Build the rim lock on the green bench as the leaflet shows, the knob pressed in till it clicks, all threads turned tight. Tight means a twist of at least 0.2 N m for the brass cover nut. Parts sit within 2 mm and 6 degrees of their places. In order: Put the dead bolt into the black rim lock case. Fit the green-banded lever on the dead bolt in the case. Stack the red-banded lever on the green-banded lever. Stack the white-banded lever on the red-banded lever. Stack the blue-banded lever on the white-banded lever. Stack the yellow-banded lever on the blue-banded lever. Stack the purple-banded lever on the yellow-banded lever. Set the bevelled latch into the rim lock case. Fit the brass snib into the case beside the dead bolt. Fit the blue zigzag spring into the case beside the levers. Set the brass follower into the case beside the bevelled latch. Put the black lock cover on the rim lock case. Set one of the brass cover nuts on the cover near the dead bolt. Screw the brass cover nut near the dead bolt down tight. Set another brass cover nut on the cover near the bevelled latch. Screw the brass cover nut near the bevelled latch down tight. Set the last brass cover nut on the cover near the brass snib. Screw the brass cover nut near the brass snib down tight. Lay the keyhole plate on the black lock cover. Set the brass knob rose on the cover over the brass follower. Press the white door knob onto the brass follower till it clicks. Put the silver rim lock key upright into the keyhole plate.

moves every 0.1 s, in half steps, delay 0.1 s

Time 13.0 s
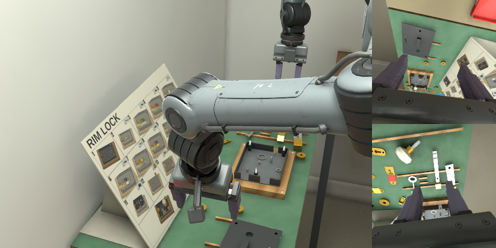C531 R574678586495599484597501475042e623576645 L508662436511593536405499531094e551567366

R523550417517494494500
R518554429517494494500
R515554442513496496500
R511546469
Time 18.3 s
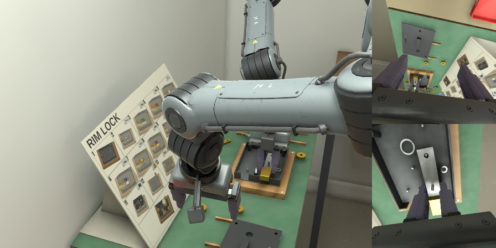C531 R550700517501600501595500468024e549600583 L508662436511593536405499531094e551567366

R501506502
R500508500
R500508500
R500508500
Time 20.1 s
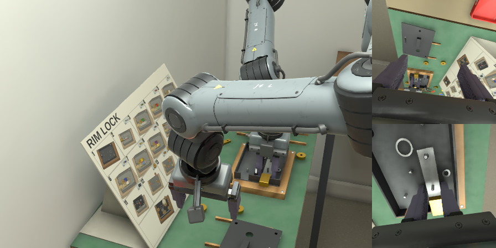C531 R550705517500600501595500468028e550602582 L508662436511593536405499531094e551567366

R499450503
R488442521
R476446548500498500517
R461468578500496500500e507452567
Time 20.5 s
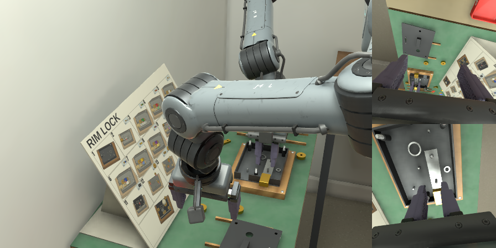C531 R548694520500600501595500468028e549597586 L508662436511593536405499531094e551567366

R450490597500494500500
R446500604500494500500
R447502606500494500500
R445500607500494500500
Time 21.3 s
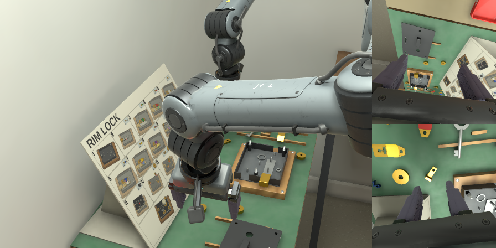C531 R525692566501600500597499477045e560583615 L508662436511592536405499531094e551567366

R444500605500494500500
R445500607500494500500
R447500606500494500500
R447500606501494502500
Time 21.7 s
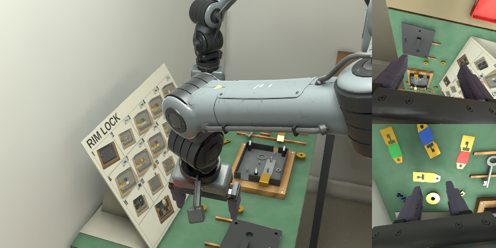C531 R513692589501600500598499482045e563579619 L508662436511593536405499531094e551567366

R447502602501494502500
R452516590
R463530571500496500500
R481538538
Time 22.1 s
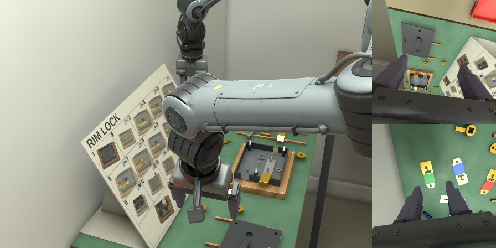C531 R502694611501600500599499485045e562580618 L508662436511593536405499531094e551567366

R493536511
R500524500
hold
hold
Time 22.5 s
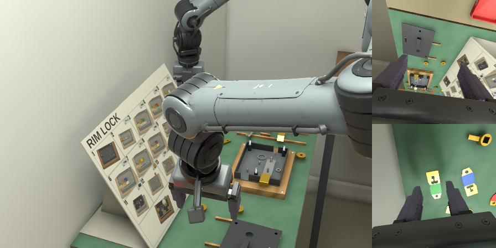C531 R500700614501600500599499486045e559586613 L508662436511593536405499531094e551567366

hold
R501516497500500500496
R501532497
R501538497
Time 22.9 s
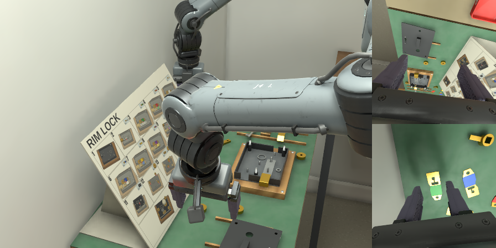C531 R500703614501600500599499486045e559587612 L508662436511593536405499531094e551567366

R500534500
R500528500
R500524500
R498514501
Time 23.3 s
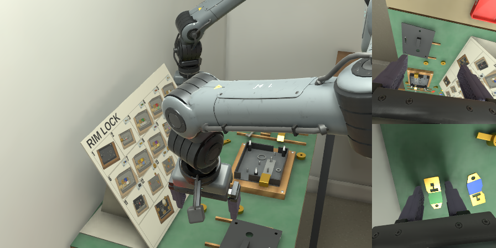C531 R500710614501600500599499486041e558593608 L508662436511593536405499531094e551567366

R500504500
hold
R500502500500500500460
hold
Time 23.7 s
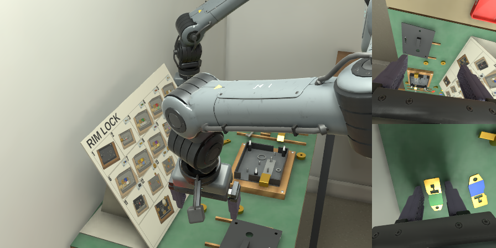C531 R500711614500600500599500486040e558594607 L508662436511593536405499531094e551567366

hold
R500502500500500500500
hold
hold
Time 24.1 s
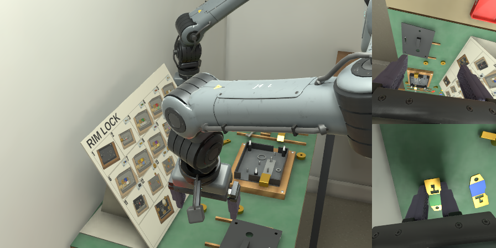C531 R500711614500600500599500486026e558594607 L508662436511593536405499531094e551567366

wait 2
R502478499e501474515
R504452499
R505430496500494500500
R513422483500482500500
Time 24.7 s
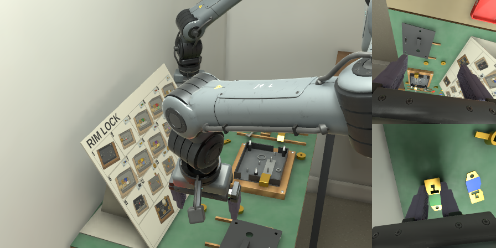C531 R500706613500600500599500487026e559589610 L508662436511593536405499531094e551567366

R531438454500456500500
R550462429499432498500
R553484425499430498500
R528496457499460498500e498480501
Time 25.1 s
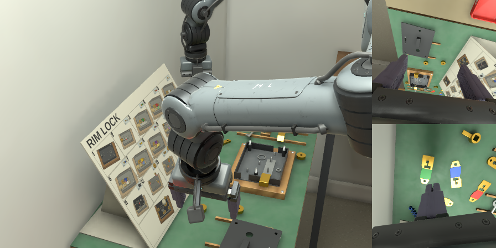C531 R507692604500600500598500519000e563576620 L508662436511592536405499531094e551567366

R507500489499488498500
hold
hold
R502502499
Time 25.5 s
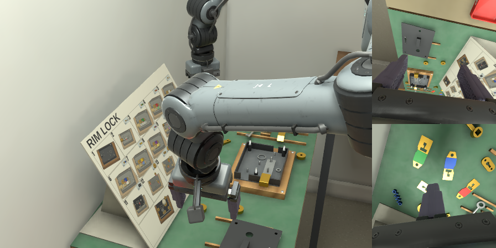C531 R510692599500600500593500537000e563574620 L508662436511593536405499531094e551567366

R497500503500504500540
R486502521500526500540
R474508542500554500540
R462516563500576500540
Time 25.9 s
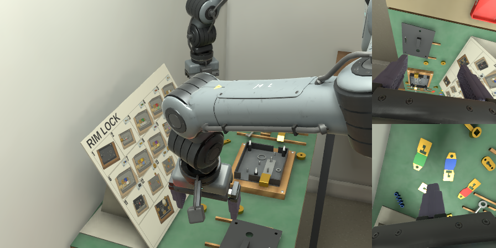C531 R509692601500600500596500528000e563575620 L508662436511593536405499531094e551567366

R458524571500586500540
R473532547501558502529
R492536515501520502500
R500524500
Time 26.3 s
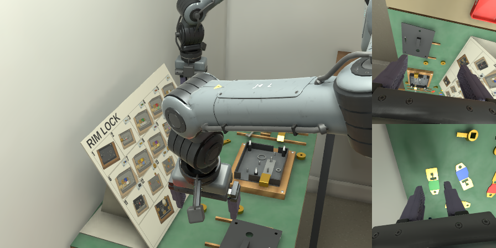C531 R502697613500600500597500475045e562583616 L508662436511593536405499531094e551567366

R497508499
hold
R500500500
R502504499500500500496
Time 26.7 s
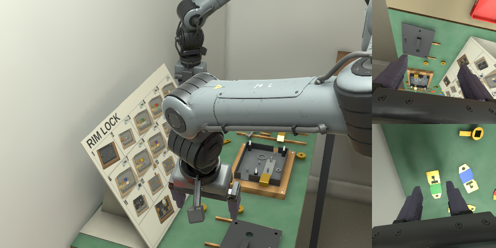C531 R501700614500600500597500474045e561586615 L508662436511593536405499531094e551567366

R500516500
R500530500
R500536500
R500534500
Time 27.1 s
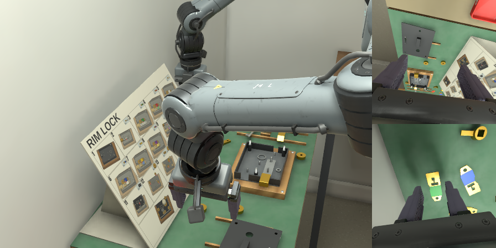C531 R501704614500600500597500474041e561588613 L508662436511593536405499531094e551567366

R498528501
R500524500
R499514498
R500504500
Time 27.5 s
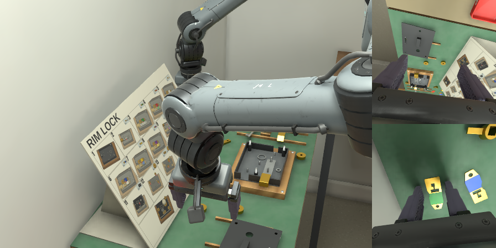C531 R501710614500600500597500474041e559593609 L508662436511593536405499531094e551567366

hold
R500500500500500500460
hold
hold
hold
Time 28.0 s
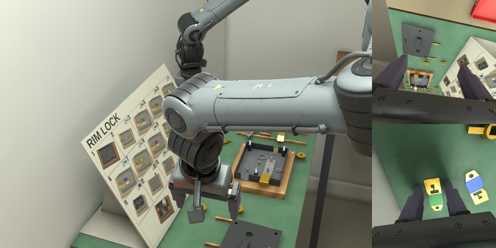C531 R501711614500600500597500474036e559594608 L508662436511593536405499531094e551567366

hold
hold
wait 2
R500474500
R501446497500498500500e504452532
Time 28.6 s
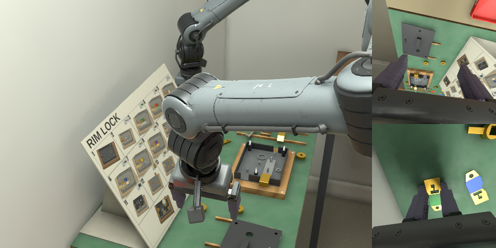C531 R502710613500600500597500474026e559594609 L508662436511593536405499531094e551567366

R506424492500488500500
R515420474499474498500
R532442439499444498500
R550470410499414498500
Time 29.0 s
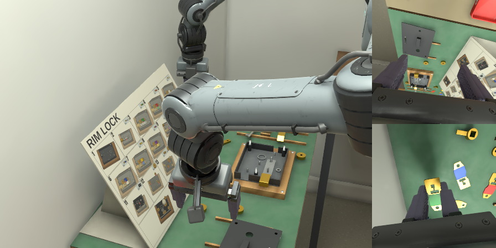C531 R504694609500600500599500490026e562581617 L508662436511592536405499531094e551567366

R558490394499400498500
R559498392500398500500e495486497
R560500394498398501500e497504497
R560500394497398499500e490504489
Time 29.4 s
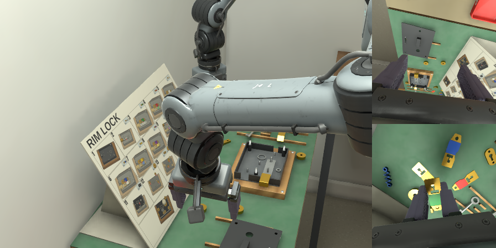C531 R517692586500600501579500561026e562574619 L508662436511593536405499531094e551567366

R558500394499398498500e477502474
R555500393500398500500e475512468
R557502393500396500500
R560502394500396500500
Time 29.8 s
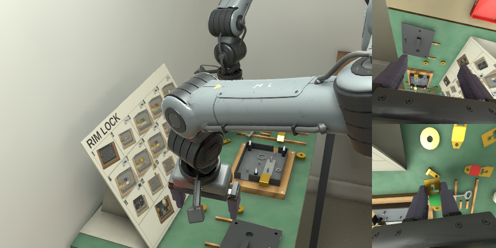C531 R530692562500600500511500599026e558576614 L508662436511593536405499531094e551567366

R558500394500398500500
R558498394499398498500
R558500394499398498500e453496408
R555502400498402501500e459498402
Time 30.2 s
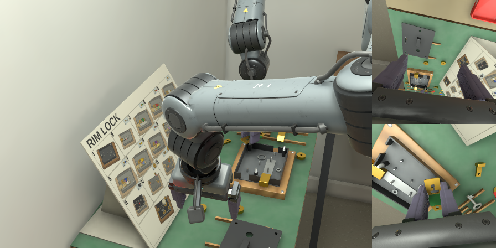C531 R543692538500600500436500577026e548576599 L508662436511593536405499531094e551567366

R546510417498420501500
R534522442500444500500
R516530472500472500500e499534471
R503532491500492500500e509544503
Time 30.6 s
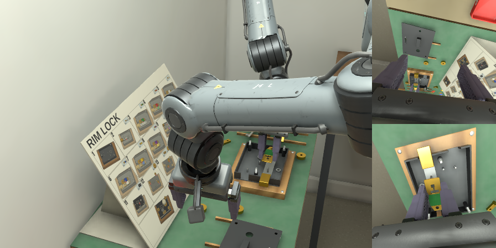C531 R552695522500600500406500533026e542578580 L508662436511593536405499531094e551567366

R501522502e509532510
hold
hold
hold
R498500501
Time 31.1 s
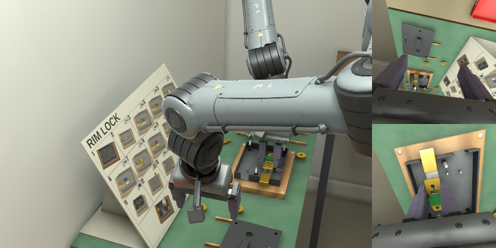C531 R552699522500600500405500532026e543584581 L508662436511593536405499531094e551567366

R498502501
R499504498
R499506498
R500506500
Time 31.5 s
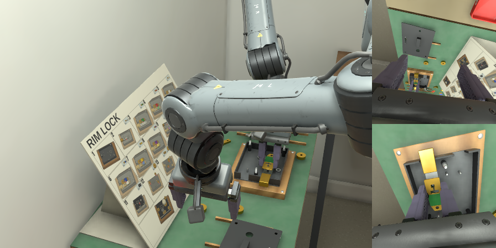C531 R552700522500600500405500532026e543585580 L508662436511593536405499531094e551567366

R501504502
R500506500
R500508500
R500508500
